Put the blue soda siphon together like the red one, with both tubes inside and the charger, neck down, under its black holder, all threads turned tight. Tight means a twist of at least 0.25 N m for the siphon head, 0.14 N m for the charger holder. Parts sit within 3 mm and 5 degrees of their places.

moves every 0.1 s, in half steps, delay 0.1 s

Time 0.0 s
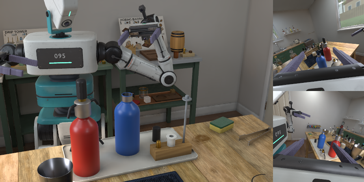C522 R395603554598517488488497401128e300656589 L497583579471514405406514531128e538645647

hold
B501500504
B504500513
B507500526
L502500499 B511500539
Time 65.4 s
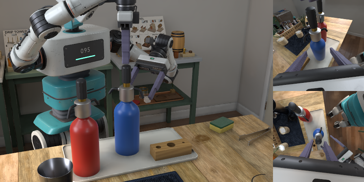C522 R489588526499600500502500600046e422555523 L499630541457562434417500555114e538639640

L489538478
L491520487500500500500
hold
hold
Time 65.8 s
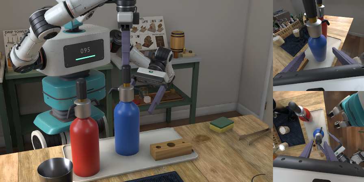C522 R489588526500600500502500600046e422555522 L496639537455561435418500557124e535644640

R500500500
hold
L499500498
R500502500 L497506495
R500504500 L492512488
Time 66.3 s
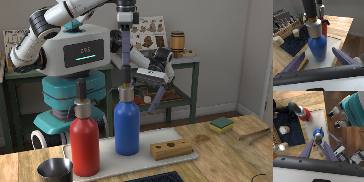C522 R489588526500600500502500600046e422555522 L496639536455561435418500557124e535644639

R500510500 L485520478
R500514500 L479526470
R500516500 L477530467
R499518498 L477530467
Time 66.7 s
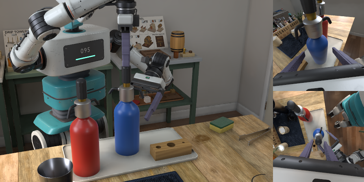C522 R489591526500600500502500600046e422556521 L492644531455561435418500557124e533646636

R500518500 L479528470e481516478
R500518500 L483522475e482514482
R500518500 L488516484
R500520500 L494510492500500500460
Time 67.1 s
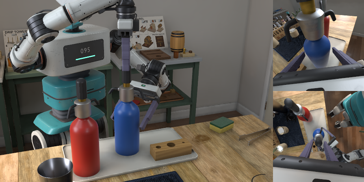C522 R489595526500600500502500600046e421557519 L488650525455561435418500557124e529649632

R500520500 L498504496
R500518500
R500518500
R500518500e493502495
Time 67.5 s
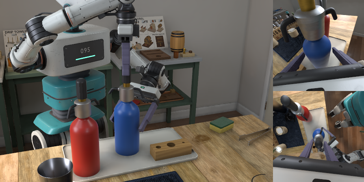C522 R489599526500600500502500600046e420559517 L488651524455561435418500557114e528649631

R500512500
hold
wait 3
R502504499499500498500
R502508499
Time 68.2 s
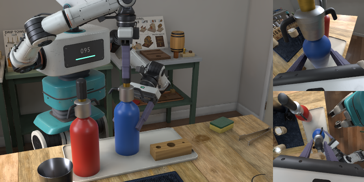C522 R489601526500600500502500600046e419559516 L488651524455561435418500557095e528649631

R500512500
R501514502
R501514502
R500512500502500499482
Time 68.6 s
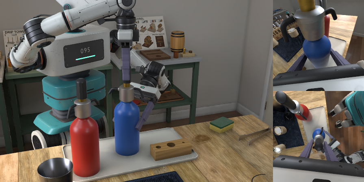C522 R489603526501600500502500600046e418560515 L488651524455561435418500557095e528649631

R500506500
R500500500500500500500
hold
R500500500
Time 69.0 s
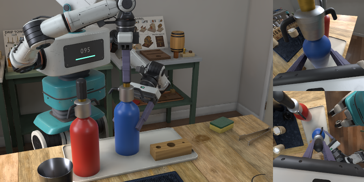C522 R489605526501600500502500600033e418561515 L488651524455561435418500557095e528649631

hold
R500500500500500500493
hold
R500500500500508500500
R500500500500548500500
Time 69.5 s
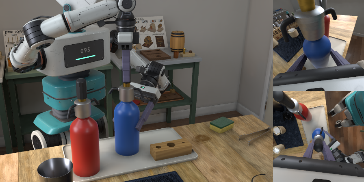C522 R489605526501600500502500600033e418561515 L488651524455561435418500557095e528649631

R500500500500594500504
R500500500500614500500e494480510
R500500500500618500500
R500500500500618500500
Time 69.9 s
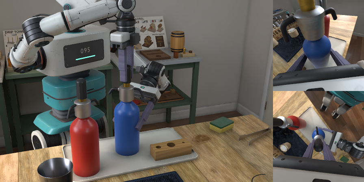C522 R489605526501600500557500582033e417559516 L488651524455561435418500557095e528649631

R500500500500618500500e496478515
R500500500500620500500
R500500500500620500500
R500500500500618500500
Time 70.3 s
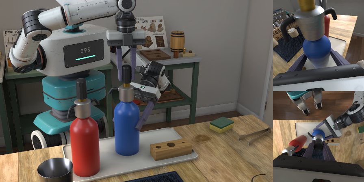C522 R489605526500600499600500506033e416554519 L488651524455561435418500557095e528649631

R501500502500618500500e495476518
R501500502502618499500
R501500502502618499500
R503500501500620500500e497480521
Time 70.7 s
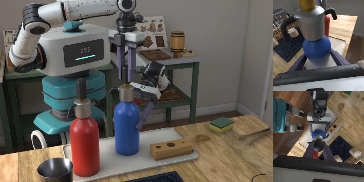C522 R489605526499600499567500426033e415550522 L488651524455561435418500557095e528649631

R503500501500620500500
R502500499499618498500
R500500500499618498500e494478525
R500500500499618498500
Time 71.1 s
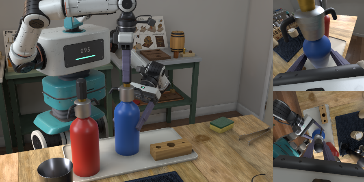C522 R489605526499600500484500401033e415546526 L488651524454561435418500557095e528649631

R503500501499618498500
R502500499499618498500e499478530
R502500499499618498500e499484521
R502500499499620498500e499496503
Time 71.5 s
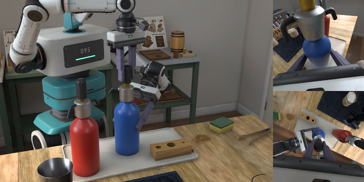C522 R489605526499600501413500451033e415541532 L488651524455561435418500557095e528649631

R502500499500620500500e497498499
R501500497500618500500e498496501
R502500499498618501500e497500499
R502500499498620501500
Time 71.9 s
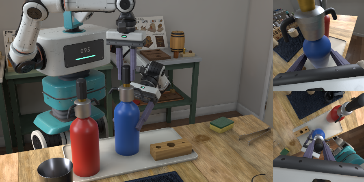C522 R489605526500600501407499537033e414540533 L488651524455561435418500557095e528649631

R499500498500612500510
R499500498500572500500
R500500500498522501500
R500500500498458501500e498514479
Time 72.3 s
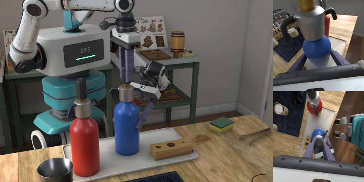C522 R489605526501600501458499591033e414539536 L488651524455561435418500557095e528649631

R501500502500408500500
R499500498500386500500
R500500500500382500500
R498500501500382500500
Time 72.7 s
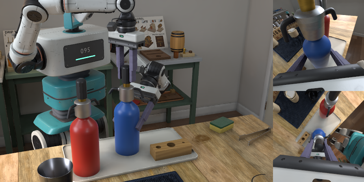C522 R489605526500600501417500555043e414543530 L488651524455561435418500557095e528649631

R497500499500382500500
R500500500500380500500e503516483
R500500500500380500500
R500500500500382500500
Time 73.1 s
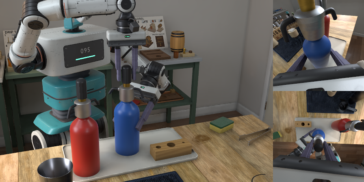C522 R489605526500600501405500469043e415547525 L488651524455561435418500557095e528649631

R500500500500382500500
R500500500500382500500e505518487
R500500500500382500500
R500500500500382500500
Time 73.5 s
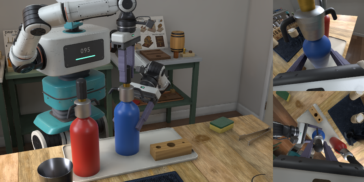C522 R489605526499600500465500406043e416552521 L488651524455561435418500557095e528649631

R500500500500382500500
R500500500500382500500
R500500500500382500500e504514489
R500500500500382500500
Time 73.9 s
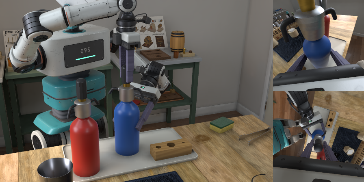C522 R489605526500600500551500414043e417556518 L488651524455561435418500557095e528649631

R500500500500380500500
R500502500500380500500e504514494
R500502500500382500500
R501498502500382500500e499498503
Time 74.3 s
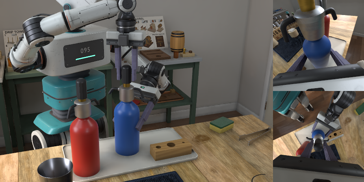C522 R489605526500600500599500487043e418560515 L488651524455561435418500557095e528649631

R500500500498390501500
R500500500498432501500e501496502
R500500500500476500500
hold
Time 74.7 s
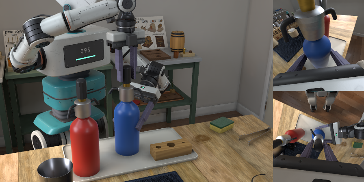C522 R489605526500600499583500556043e418560515 L488651524455561435418500557095e528649631

R500500500500500500500
R500500500
R500500500500492500500
R501500502500450500500
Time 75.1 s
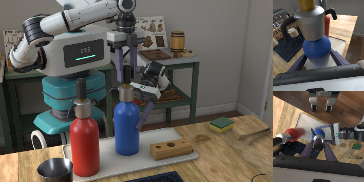C522 R489605526500600499581500559043e418559515 L488651524455561435418500557095e528649631

R500500500500406500500e500500500
R500500500500386500500
R498500501500390500485e503508496
R500502500500428500500
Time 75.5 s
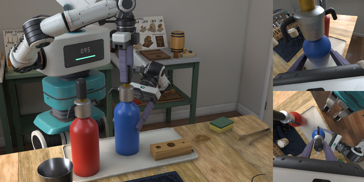C522 R489605526501600500526500597043e418560515 L488651524455561435418500557095e528649631

R500500500500468500500
hold
hold
R500498500500500500493
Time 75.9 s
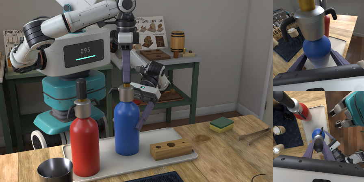C522 R489605526501600500502500600033e418562515 L488651524455561435418500557095e528649631

hold
hold
R500498500500500500504
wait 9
R498498501500550500500
R498498501500600500500
R500498500500618500500e494478510
R500498500500618500500
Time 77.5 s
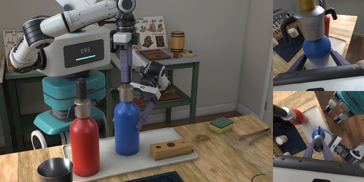C522 R489605526501600500538500593033e418560515 L488651524455561435418500557095e528649631

R500498500500618500500
R500498500500618500500
R500496500500620500500e494476516
R499498503500620500500
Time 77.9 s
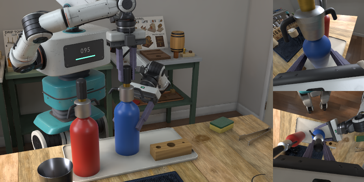C522 R489605526500600499596500529033e417556517 L488651524455561435418500557095e528649631

R499498503500618500500
R501498502500618500500e496478520
R500498500502618499500
R501498502500618500500
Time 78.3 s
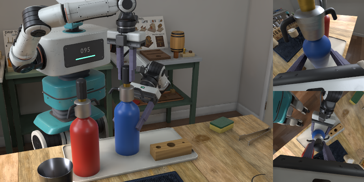C522 R489605526499600499582500443033e416551521 L488651524454561435418500557095e528649631

R501498502500618500500e497478521
R501498502499620498500
R500498500499620498500
R502498499499618498500
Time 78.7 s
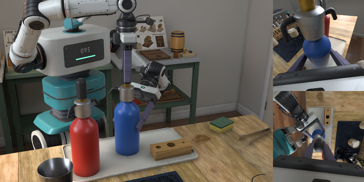C522 R489605526499600500506500400033e415547525 L488651524454561435418500557095e528649631

R502496499499618498500e498478528
R503498501499618498500 L498500501
R502498499499618498500
R502496499499618498500
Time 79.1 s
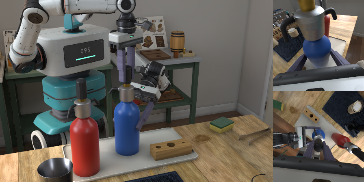C522 R489605526499600501426500433033e415543530 L488651524455561435418500557095e528649631

R502496499499620498500e498490510
R500498500497620499500e497494504
R500496500499618498500e498496501
R501496497500618500500e498500496
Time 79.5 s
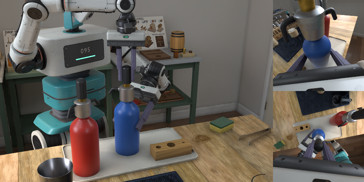C522 R489606526500600501401500516033e414540533 L488651524455561435418500557095e528649631

R501496497500618500500
R500496500498612501510
R498498501498574501500
R500496500497524499500
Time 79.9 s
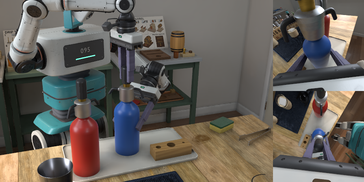C522 R489606526500600501449499586033e414539535 L488651524455561435418500557095e528649631

R499498498500458500500e498514477
R498500501500406500500e498530454
R499502498500386500500
R500500500498382501500
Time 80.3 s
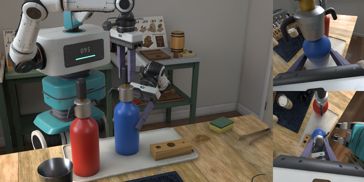C522 R489605526501600501431500572043e414541531 L487651524455561435418500557095e528649631

R500500500498382501500
R500500500500382500500e503518479
R500502500500380500500
R498500501500380500500e504516485
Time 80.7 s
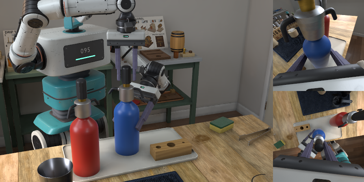C522 R489605526500600501400500492043e414546525 L488651524455561435418500557095e528649631

R500500500500382500500
R500500500500382500500
R500500500500382500500
R500500500500382500500
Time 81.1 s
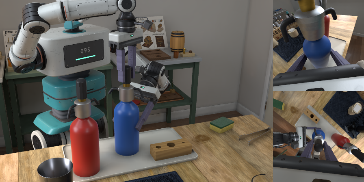C522 R489605526500600500445500417043e415551521 L488651524455561435418500557095e528649631

R499502498500382500500e505516488
R499502498500382500500
R500500500500382500500
R501500502500382500500
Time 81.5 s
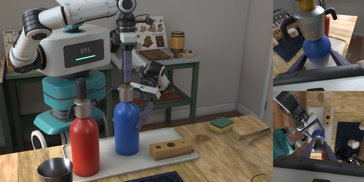C522 R489605526500600500531500405043e416555518 L488651524455561435418500557095e528649631

R500500500500382500500
R500500500500380500500
R500500500498380501500e504510494
R500500500498382501500e502502499
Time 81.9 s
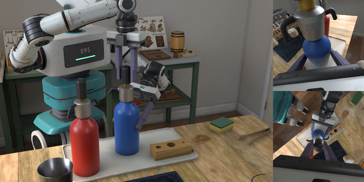C522 R489605526500600500594500465043e418560516 L488651524455561435418500557095e528649631

R500500500500382500500e497492504
R500500500500382500500
R500500500500382500500e499502498
R500502500500382500500e500498500
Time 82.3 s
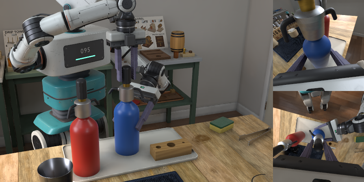C522 R489605526501600499586500551043e418560515 L488651524455561435418500557095e528649631

R500500500500382500500
R500498500500388500485
R502500499500426500500
R500500500498468501500
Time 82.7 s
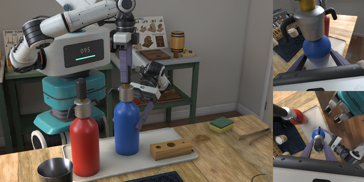C522 R489605526501600500516500599043e418562514 L488651524455561435418500557095e528649631

hold
hold
R499500498500500500493
hold
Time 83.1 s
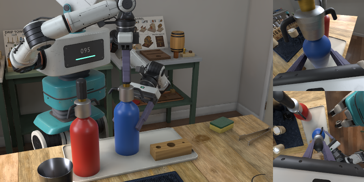C522 R489605526501600500502500600033e418562514 L488651524455561435418500557095e528649631

R500500500500500500504
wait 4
R499502498
hold
hold
R500504500500550500500e496486506
R500504500500600500500
R500504500500618500500
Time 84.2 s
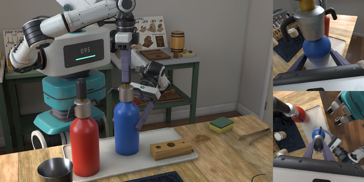C522 R489605526501600500527500596033e418561515 L487651524455561435418500557095e528649631

R500502500500620500500
R500502500500620500500e495480512
R500502500500620500500
R500502500500618500500
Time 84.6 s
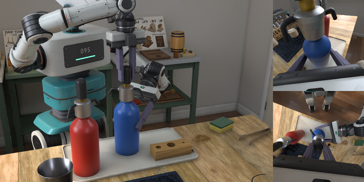C522 R489605526500600499592500539033e417557517 L488651524455561435418500557095e528650631

R501502502500618500500e495478513
R501502502500618500500
R503502501500618500500
R503502501502620499500e495478518
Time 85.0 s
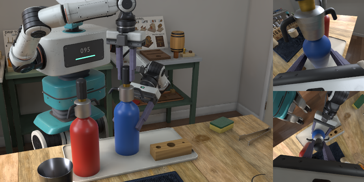C522 R489605526499600499588500453033e416553520 L488651524455561435418500557095e528649631

R503502501499620498500
R503504501499618498500
R503504501499618498500
R502502499499618498500e496478524
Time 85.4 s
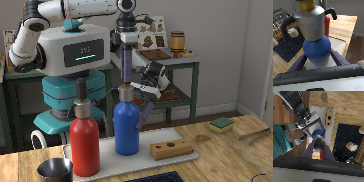C522 R489605526499600500518500402033e415548523 L488651524454561435418500557095e528649631

R504502500499618498500
R504502498499620498500
R504502498499620498500e498478528
R504502498499618498500
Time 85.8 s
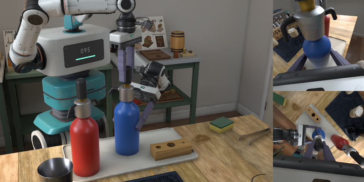C522 R489605526499600501434500425033e415544528 L488651524455561435418500557095e528649631

R504502498499618498500
R504502498499618498500e499492507
R503502496497618499500e497498499
R501502497500620500500e499500498
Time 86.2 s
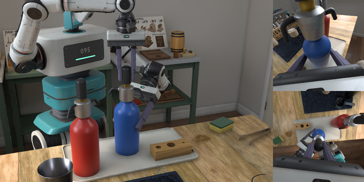C522 R489605526500600501400500504033e414541533 L488651524455561435418500557095e528649631

R501502497500620500500e497498499
R501502497498618501500e498494505
R501502497498610501510
R499502498500574500500
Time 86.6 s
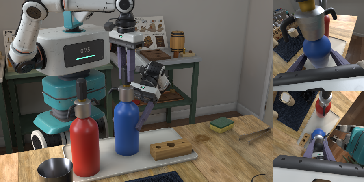C522 R489605526500600501441500580033e414540533 L488651524455561435418500557095e528649631

R499502498500524500500
R499502498498458501500
R500502500498406501500
R500500500500384500500
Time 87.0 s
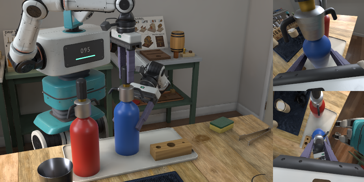C522 R489606526500600500439500580043e414539534 L488651524455561435418500557095e528649631

R500500500500382500500
R500500500500382500500
R500500500500382500500e503520479
R500500500500382500500
